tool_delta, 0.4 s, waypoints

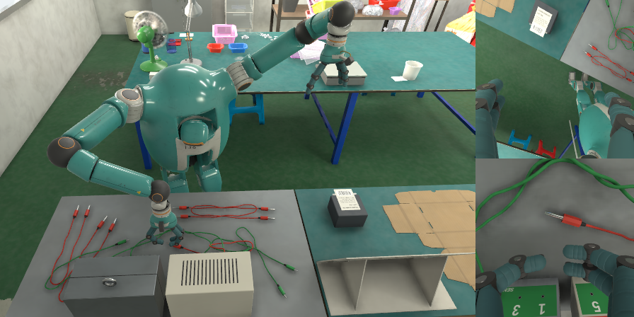R -234 988 678, 1 99 -16, 100 0 5, 19, tips 0 -19 130, 12 17 131, -12 17 131. L 315 531 1008, 0 100 0, -89 0 -45, 126, tips 0 75 145, 12 -74 147, -12 -74 147. Base. Camera 1052, 1 65 76, 100 -2 0

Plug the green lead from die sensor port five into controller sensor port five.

R508472497494501464493t500503499i500497500m500498499 L500500501500500500500 B500500500
